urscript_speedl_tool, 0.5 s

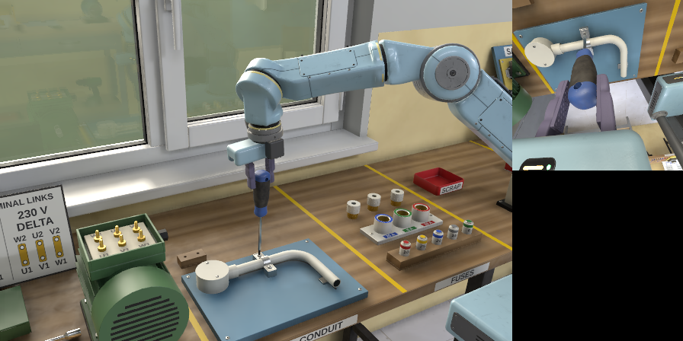R 28 431 894, 7 100 4, 86 -8 51, 32. Base. Camera 651, 0 42 91, 100 -1 0

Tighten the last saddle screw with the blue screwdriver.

speedl(in_tool([-0.005, 0.001, -0.004, 0.01, -0.03, 0.25]), a=5)
rq_move(255)
set_base([0.000, 0.000, 0.000])
